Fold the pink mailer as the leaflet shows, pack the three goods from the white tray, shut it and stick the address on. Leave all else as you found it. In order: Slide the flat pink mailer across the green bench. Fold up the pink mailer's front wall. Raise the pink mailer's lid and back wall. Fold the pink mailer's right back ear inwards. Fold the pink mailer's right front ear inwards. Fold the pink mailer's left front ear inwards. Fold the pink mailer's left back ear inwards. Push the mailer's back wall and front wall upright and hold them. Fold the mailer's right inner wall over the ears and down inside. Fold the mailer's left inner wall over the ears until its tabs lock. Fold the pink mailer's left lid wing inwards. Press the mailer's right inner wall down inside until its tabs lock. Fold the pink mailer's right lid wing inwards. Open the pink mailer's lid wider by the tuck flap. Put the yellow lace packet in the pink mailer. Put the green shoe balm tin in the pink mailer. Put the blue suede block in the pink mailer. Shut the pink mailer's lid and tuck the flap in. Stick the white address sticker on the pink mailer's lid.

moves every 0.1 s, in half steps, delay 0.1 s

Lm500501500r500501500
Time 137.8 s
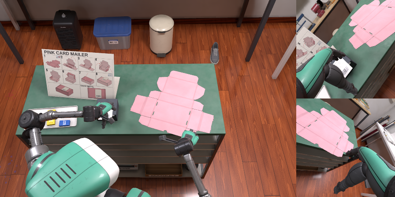C557 R534808382500600500540500592096t515488623i521606624m504606625r487607622l472604602e551796287 L438809422501600500460500409096t515512623i521394624m504394625r487393622l472396602e347790406

L493510525494500503500t500494501i500506501m500506500r500506500l500504502
L485526563483498508500t500489501i500511501m500512500r500512500l500509504
L482528568481498508500t500492501i500507501m500511500r500511500l500508504
L490516539t500494500i500505500m500505500r500505500
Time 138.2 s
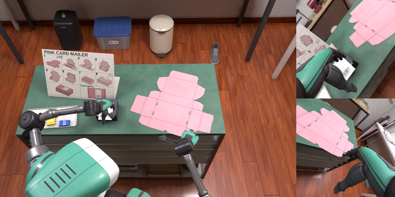C557 R534808382500600500540500592096t515488623i521606624m504606625r487607622l472604602e551796287 L436812429497600493461492408086t515504624i521403626m504402625r488402622l472402605e347791406

L497502510t500496500r500502500
Lt500487501i500507501m500502500r500501500
Lt500498500i500501500m500501500
Lt500502500m500501500l500501500
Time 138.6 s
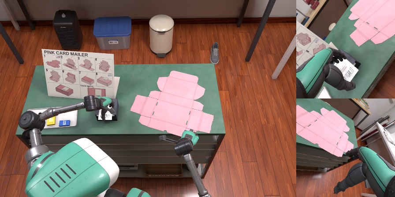C557 R534808382500600500540500592096t515488623i521606624m504606625r487607622l472604602e551796287 L436813432497599490460490409073t515495625i521408626m504406625r488406622l472404607e347792406

hold
hold
R496500498500500504500 Ll501502501
R490504499499502508500
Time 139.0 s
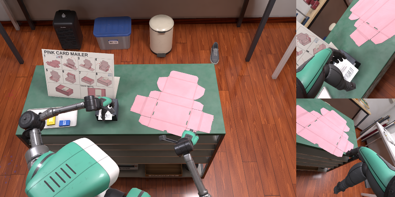C557 R534808382500600500540500592096t515488623i521606624m504606625r487607622l472604602e551796287 L436813432497599490460490409078t515500625i521406626m504406625r488406622l472406607e347792406

R482510500498502514500
R474514499498502520500 Ll500499500
R468514496497504528500e499496494
R462516496496506534500e499494490 Ll499498499
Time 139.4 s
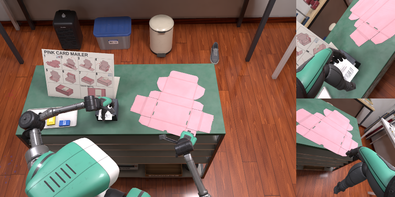C557 R530810382489599499541506591096t515488623i521606624m504606625r487607622l472604602e551797287 L436813432497599490460490409078t515500625i521406626m504406625r488406622l473406607e347792406

R456516495493508540500e499494492 Ll500499500
R448516494493510545500e499498492
R444512494490514551500e499498492
R441508491485516559500e499498490
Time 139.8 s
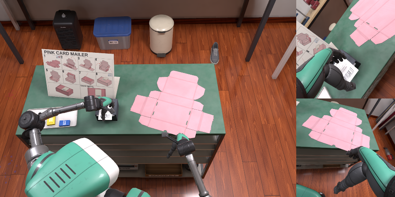C557 R519813380461592496543522588096t515488623i521606624m504606625r487607622l472604602e551796285 L436813432497599491460490409078t515500625i521406626m504406625r488406622l473405607e347791406

R437498491483520562500e499496490
R435492491480524568500e499496488
R436484493476526572500e499498488
R444474498469530577500e499496490
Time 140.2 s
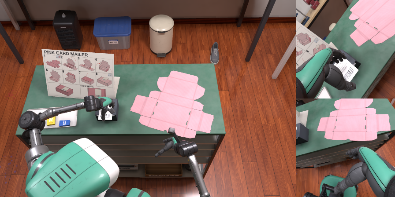C557 R505812379424565495538551577096t515488623i521606624m504606625r487607622l472604602e551795283 L436813432497599490460490409078t515500625i521406626m504406625r488406622l472405607e347792406

R450464500465534581500
R457456503460536584500 L500500498500500502500
R471448511454538587500
R486442520447540591500 L500500500
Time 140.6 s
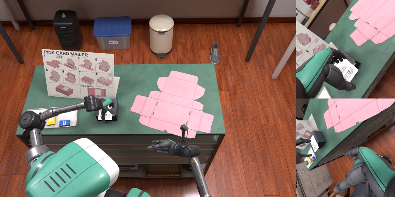C557 R494802380401513507515584553096t515488623i521606624m504606625r487607622l472604602e550794280 L436813431496599490460490409078t515500625i521406626m504406625r488406622l472405607e347792406

R501440530443542594500
R516436540438544600500e498490486
R532436554434548605500e499484492
R551436568427550612500e500486496
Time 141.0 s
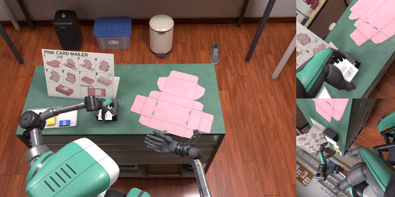C557 R496788388419459542463591518096t515488623i521606624m504606625r487607622l472604602e550794278 L436813432496599490460490409078t515500625i521406626m504406625r488406622l472405607e347792406

R565442580422552620500
R571452583422552620500
R564468574426548616500
R551480562435542609500e502504514
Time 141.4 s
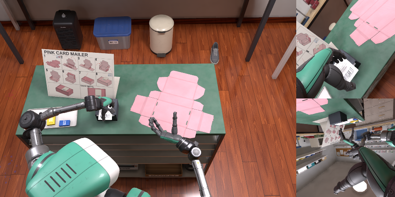C557 R511777405484453587408540505096t515488623i521606624m504606625r487607622l472604602e550793278 L436813432496599490461489409078t515500625i521406626m504406625r488406622l472405607e347792406

R538492551440538602500e504500519
R526502539444534598500
R515514528447534597500
R506522517449532593500e503498527
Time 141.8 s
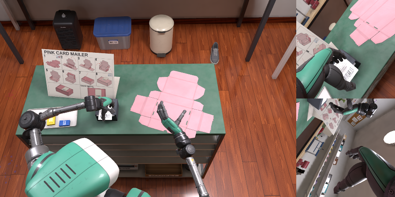C557 R521778415528499596407475527096t515488623i521606624m504606625r487607622l472604602e551793281 L436813432496599490461489409078t515500625i521406626m504406625r488406622l472405607e347792406

R499530508450532587500e505496527
R496536502452534581500e505496531
R490544497453534577500e504500535
R491544493456536569500e502498538
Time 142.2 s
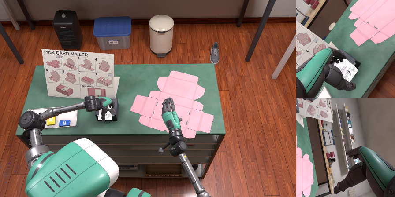C557 R521787417534550580444443560096t515488623i521606624m504606625r487607622l472604602e552793287 L436813431496599490461489409078t515500625i521406626m504406625r488406622l472405607e347792406

R489548491457538563500e504500539
R489548489458538554500e501502546
R487546486458536548500e501504546
R486542484461534540500
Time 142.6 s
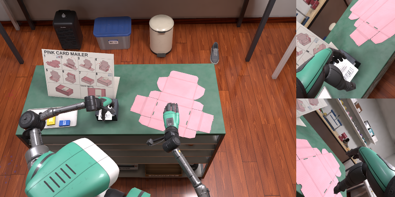C557 R518798414521583552487450585096t515488623i521606624m504606625r487607622l472604602e552793295 L436813431496599490461490409078t515500625i521406626m504406625r488406622l472405607e347792406

R484540484462532534500
R482536482463530528500
R482530482463526522500
R482524480468524518500
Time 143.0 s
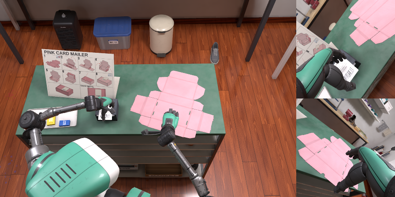C557 R514807409508597525517474595096t515488623i521606624m504606625r487607622l472604602e551795305 L436813432496599490461490409078t515500625i521406626m504406625r488406622l472405607e347792406

R482520480470522515500
R482518480473518511500
R484514482475514507500
R486510482477512505500
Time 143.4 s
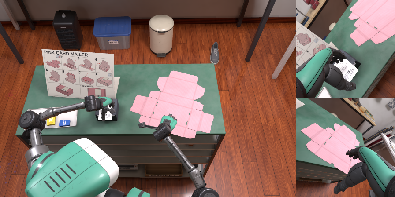C557 R510811405500600504532496595096t515488623i521606624m504606625r487607622l472604602e550795313 L436813432496599490461490409078t515500625i521406626m504406625r488406622l472405607e347792406

R488506485481510504500
R489504487485508504500
R493504491490506503500
R497500494
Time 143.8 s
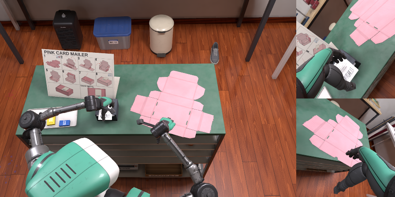C557 R508813401496600492538509592096t515488623i521606624m504606625r487607622l472604602e548795318 L436813432496599490461490409078t515500625i521406626m504406625r488406622l472405607e347792406

R498500498498502500500
hold
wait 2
B500499500
B502495502
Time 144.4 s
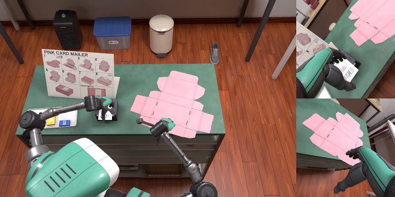C557 R508813401496599490540510591096t515488623i521606624m504606625r487607622l472604602e548795320 L436813432496599490461490409078t515500625i521406626m504406625r488406622l472405607e347792406

B506489505
B510481508
B514473510
B517465513
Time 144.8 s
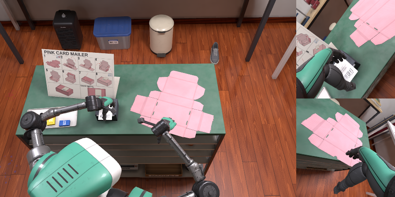C557 R510813402496599490539510592096t515488623i521606624m504606625r487607622l472604602e552794321 L438813432496599490462490408078t515500625i521406626m504406625r488406622l472405607e350792405

R504500498 B521458516
B524453519
B527448521
B529443523
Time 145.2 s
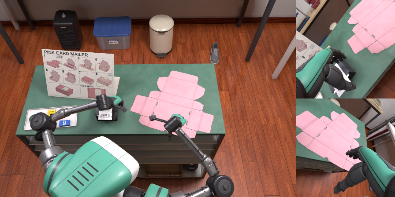C557 R524813407497599490535510593096t515488623i521606624m504606625r487607622l472604602e569794328 L451813433497599490466490407078t515500625i521406626m504406625r488406622l472405607e364792403

B532439524
B533436525
B534434526
B535433527
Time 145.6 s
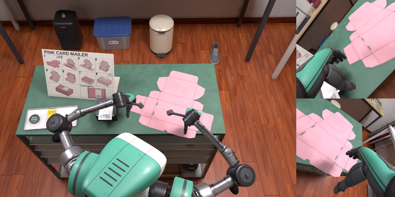C557 R544813416497599490528510595096t515488623i521606624m504606625r487607622l472604602e594794340 L469813437497599490472490405078t515500625i521406626m504406625r488406622l472405607e385792402

B536433527
B535433527
B534434526
B533437525
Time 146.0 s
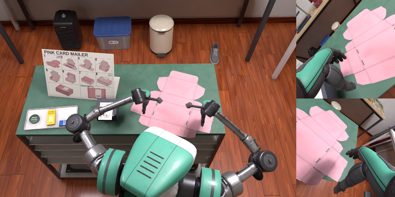C557 R566813427498599490521510597096t515488623i521606624m504606625r487607622l472604602e622794356 L490813443498599490479490403078t515500625i521406626m504406625r488406622l472405607e408792401

B531440524
B529444522
B526448520
B523454518
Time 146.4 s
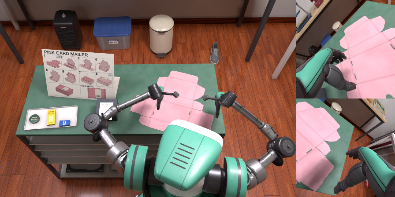C557 R585813439499599490514510598096t515488623i521606624m504606625r487607622l472604602e645795371 L508813450498599490486489402078t515500625i521406626m504406625r488406622l472405607e429792402

B520460516
B517467513
B513474511
B509481508
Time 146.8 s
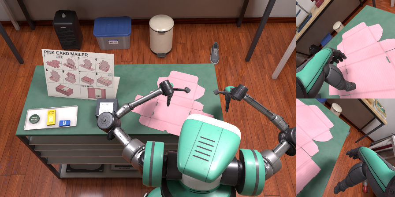C557 R598813448499599490510510599096t515488623i521606624m504606625r487607622l472604602e661794383 L520813455499599490491489401078t515500625i521406626m504406625r488406622l472405607e443792404

B506489504
hold
hold
hold
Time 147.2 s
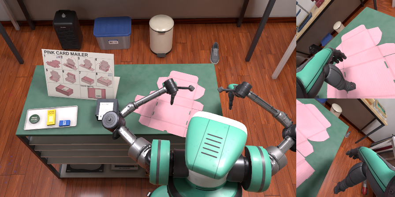C557 R601813451499599490508511599096t515488623i521606624m504606625r487607622l472604602e665794387 L524813457499599490492489401078t515500625i521406626m504406625r488406622l472405607e448792404

hold
hold
hold
hold
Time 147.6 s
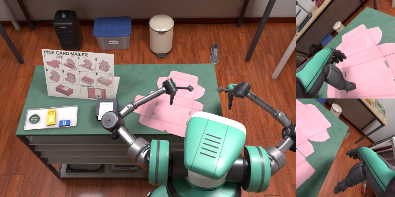C557 R601813451499599490508510599096t515488623i521606624m504606625r487607622l472604602e665794387 L523813457499599490492490401078t515500625i521406626m504406625r488406622l472405607e447792404

hold
R500494498 L500494498
R500480498e492502501 L500480498e508504501
R500462498502500500500e484498500 L500462498502500500500e514500498
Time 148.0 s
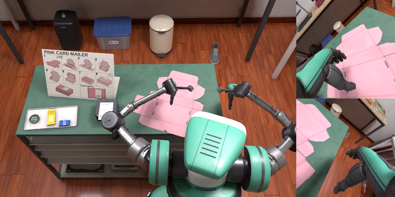C557 R601813451499599490508510599096t515488623i521606624m504606625r487607622l472604602e665794387 L523813457499599489492489401078t515500625i521406626m504406625r488406622l472405607e447792404

R498446498e478488499 L500446498e521490496
R498444496e478480498 L500444496e521484496
R498450498e480476496 L500450498e519480494
R500458502e483474494 L502458500e517476492
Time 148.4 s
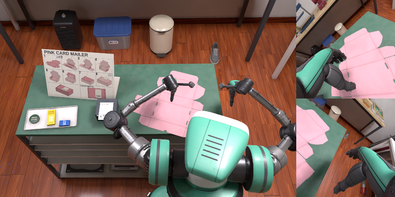C557 R601803450499600491508509599096t515488623i521606624m504606625r487607622l472604602e661792387 L523803456499600490492490401078t515500625i521406626m504406625r488406622l472405607e451790404

R500462502e483476494 L502460502e517476492
R500466502e481480494 L500466502e517482492
R500480500e483488490 L500478500e517490488
R500494500498500500500e485502494 L500494500e515504492
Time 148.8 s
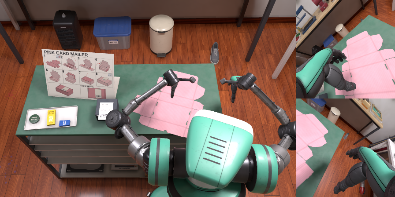C557 R601795451499600490508510599096t515488623i521606624m504606625r487607622l472604602e658787386 L523794457499600490492490401078t515500625i521406626m504406625r488406622l472405607e455786403

hold
hold
L500498502500500500500
hold
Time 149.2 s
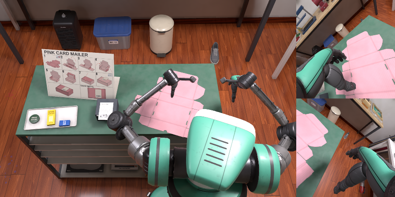C557 R601794451499599489508511599096t515488623i521606624m504606625r487607622l472604602e656788385 L523794457499599490492490401078t515500625i521406626m504406625r488406622l472405607e456786401

R498498498t500501501i500499501m500498500r500498500l500499501 L498498500
R481522494502504500500t500507501i500493501m500493500r500493500l500495503e504496498 L475520507500504500500
R459552487502510500500t500511501i500491501m500488500r500488500l500492504e498504500 L445552520498510500500
R446570482500514500500t500508501m500489500r500490500l501492504e488520503 L424574528498514500500
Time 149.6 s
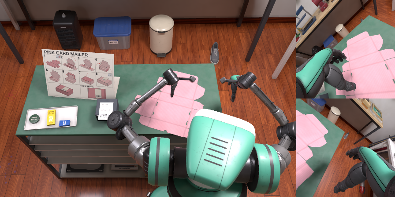C557 R600796450499599490509510599096t515490624i521603625m504604625r488604622l472603603e656788385 L522795458499599490491490401078t515500625i521406626m504406625r488406622l472405607e455787400

R440574481500514500500t500506500i500495500m500495500r500495500l500497501e475532507 L420574529500516500500
R442574481500514500500t500504500i500498500r500498500l500498501 L420574527500516500500
R444574482500514500500t500511501i500495501m500499500 L422574527500514500500
R444574482500514500500t499500500i500499500 L422574527500514500500
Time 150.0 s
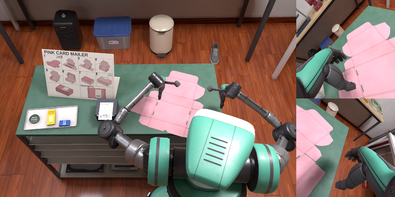C557 R588811447498599490519510598080t515500624i521595625m504594625r488595622l472595607e652793386 L506811463498599489481489403078t515500625i521406626m504406625r488406622l472405607e444790389

R442574481502514500500t500498500 L422574527500514500500
R442574481502514500500 L420574527500514500500
R444572482500514500500 L422572527502514500500
R461550486500510500500 L447550520502510500500
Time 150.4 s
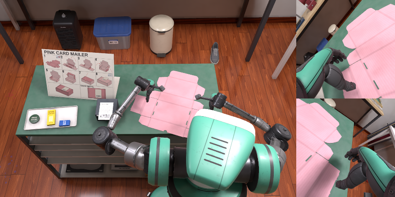C557 R576826443497600491528510595078t515501625i521593625m504593625r488594622l472595607e644801387 L490826469497599489471488405078t515500625i521406626m504406625r488406622l472405607e439790381

R483522492 L477522507
hold
L502496498
hold
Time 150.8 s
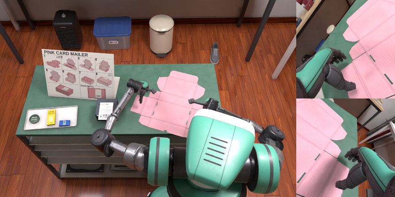C557 R571833442497600491533510594078t515501625i521593625m504593625r488594622l472595607e640804388 L483833472497599490467489406078t515500625i521406626m504406625r488406622l472405607e438791379

hold
R500528502 L500528500
R500554502e505510489 L500554498
R500552502 L500554496
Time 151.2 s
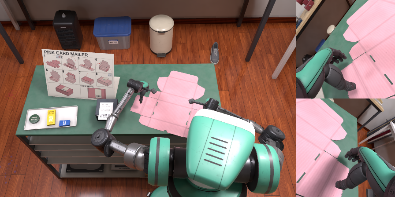C557 R571834442497600491533510594078t515501625i521593625m504593625r488594622l472595607e640805387 L483834472497599490467490406078t515500625i521406626m504406625r488406622l472405607e438791379

R500530502 L500530498
R500518500 L500518500
R500516498500498500500 L498516498
R500510498 L498516498
